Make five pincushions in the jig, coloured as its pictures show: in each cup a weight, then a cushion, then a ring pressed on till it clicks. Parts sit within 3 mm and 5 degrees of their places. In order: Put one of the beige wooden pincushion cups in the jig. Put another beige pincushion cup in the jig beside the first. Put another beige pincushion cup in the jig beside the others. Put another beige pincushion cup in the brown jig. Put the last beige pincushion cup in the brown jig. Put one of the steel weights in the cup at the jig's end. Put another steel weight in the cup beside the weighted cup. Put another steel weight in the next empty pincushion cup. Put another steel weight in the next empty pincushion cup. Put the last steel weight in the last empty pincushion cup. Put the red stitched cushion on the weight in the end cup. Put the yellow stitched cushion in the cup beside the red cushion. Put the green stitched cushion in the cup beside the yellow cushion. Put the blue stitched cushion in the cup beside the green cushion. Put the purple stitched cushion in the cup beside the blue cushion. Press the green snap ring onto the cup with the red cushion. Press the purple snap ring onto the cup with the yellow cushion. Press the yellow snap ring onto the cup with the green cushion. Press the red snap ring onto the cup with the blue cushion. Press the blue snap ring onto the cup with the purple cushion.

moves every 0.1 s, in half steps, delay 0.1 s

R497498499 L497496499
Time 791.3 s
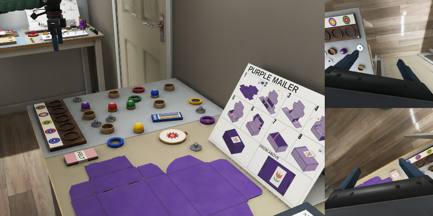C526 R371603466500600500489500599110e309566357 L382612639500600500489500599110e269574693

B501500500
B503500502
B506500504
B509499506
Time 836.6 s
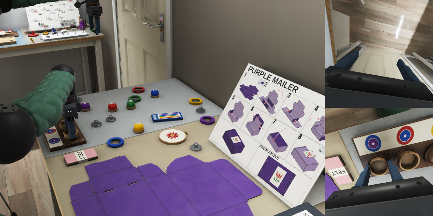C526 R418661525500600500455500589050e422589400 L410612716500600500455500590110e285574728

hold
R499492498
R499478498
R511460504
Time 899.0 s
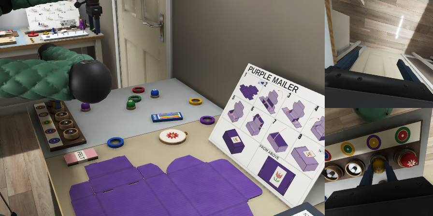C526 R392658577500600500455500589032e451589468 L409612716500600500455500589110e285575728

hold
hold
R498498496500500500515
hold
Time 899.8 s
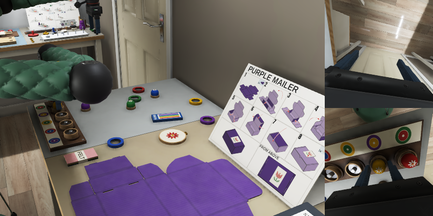C526 R392658577500600500455500589049e451589468 L410612716500600500455500590110e285575728

R502468499
R514452502
R533444505
R564460510e496476478
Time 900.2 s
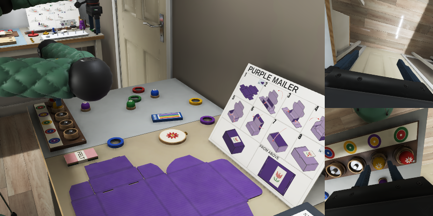C526 R393652578500600500455500589049e451585467 L409612716500600500455500590110e285575728

R591480515
R603494518
R603496518
R605498517e499502494
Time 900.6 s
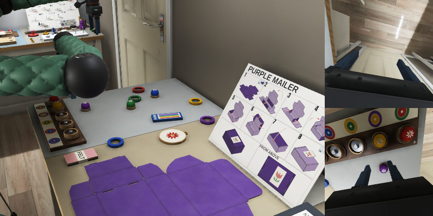C526 R410647581500600500455500589049e450582462 L410612716500600500455500589110e285576728

R606498519
R601496519
R604498520
R601498519
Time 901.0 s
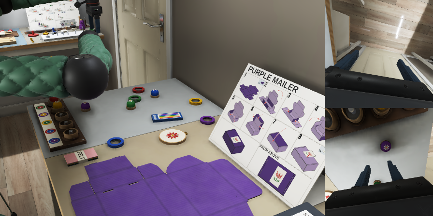C526 R432647585500600500455500589049e450582461 L409612716500600500455500590110e284575728

R603498518e504504522
R605498517e505500529
R599502518
R572520513
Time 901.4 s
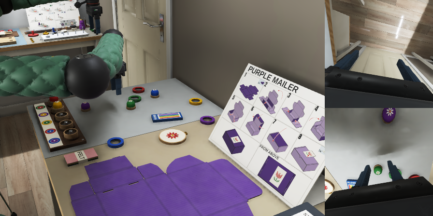C526 R454647589500600500455500589049e451582463 L410612716500600500455500590110e284575728

R541534507
R519532502
R506520499
R499508498
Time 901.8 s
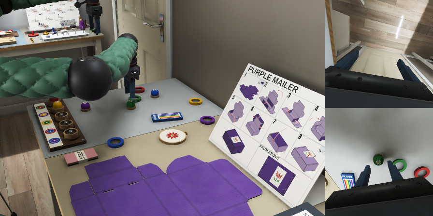C526 R465652592500600500455500589049e451585466 L410612716500600500455500590110e284575728

hold
R499500498
hold
hold
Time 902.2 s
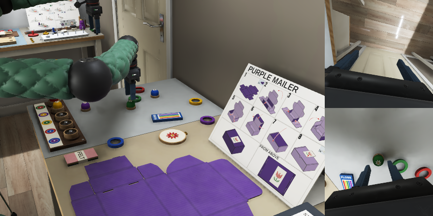C526 R465654592500600500455500589049e451586466 L409612716500600500455500590110e284575728

hold
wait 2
R497508495
R497520495
R497528495
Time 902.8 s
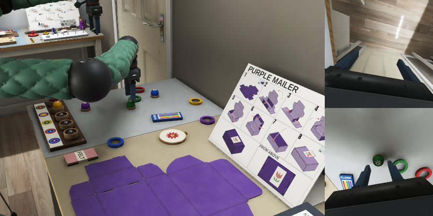C526 R465655592500600500455500589049e451587466 L409612716500600500455500590110e284575728

R501530497
R499526498
R499520498
R499510498
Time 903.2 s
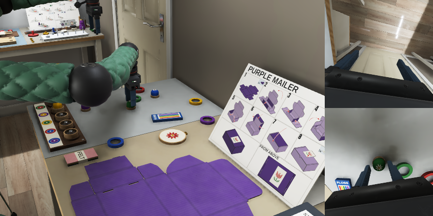C526 R465662591500600500455500589049e451590466 L410612716500600500455500590110e284575728

R499504498
hold
R498498496500500500476
hold
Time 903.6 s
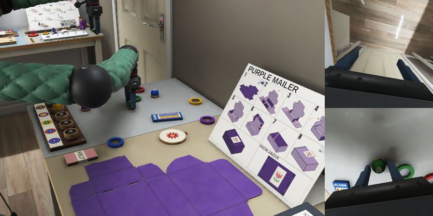C526 R465664591500600500455500589049e451591466 L409612716500600500455500590110e284575728

hold
hold
R499490498
R499476498
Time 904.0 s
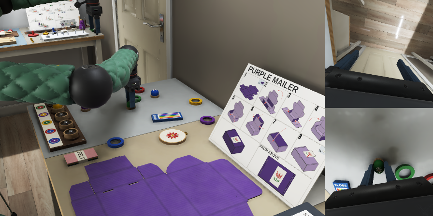C526 R465664591500600500455500589028e451591466 L409612716500600500455500590110e284575728

R494456496
R485438492
R467430482e498472492
R444434471e496472478
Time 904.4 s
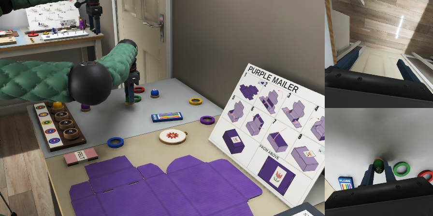C526 R464656591500600500455500589028e451588465 L410612716500600500455500590110e284575728

R422450461e495482469
R413476455e494494468
R407490453e493498466
R406498454
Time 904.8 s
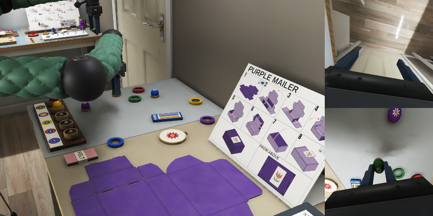C526 R450646584501600500455500589028e449582457 L409612716500600500455500590110e284574728

R406498454
R407498451
R405498452e494504474
R405498452e494498478
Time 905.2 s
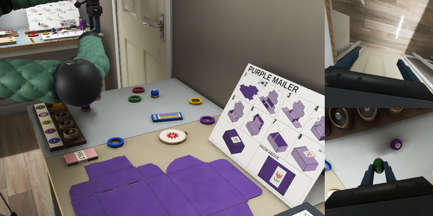C526 R430646574501600500455500589028e447582449 L410612716500600500455500590110e284575728

R406500454
R403502453
R416506457
R433516465
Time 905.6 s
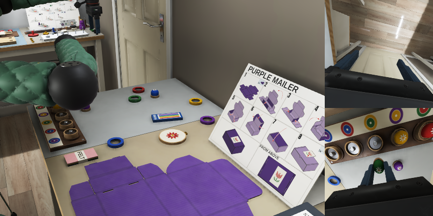C526 R410646565501600500455500589028e446582444 L409612716500600500455500589110e284575728

R456520476
R477518489
R493512494e501506506
hold
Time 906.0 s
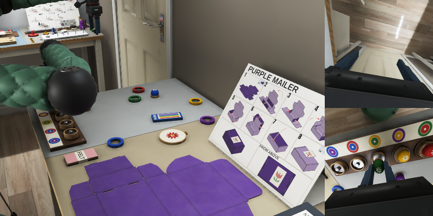C526 R400650560500600500455500589028e446585443 L409612716500600500455500590110e285575728

R499500498
hold
hold
hold
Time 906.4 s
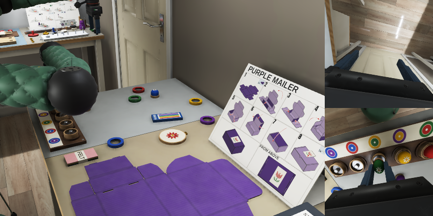C526 R400651560500600500455500589028e446585443 L409612716500600500455500590110e284575728

R499504498
R499512498
R499518498
R499518498
R499518498
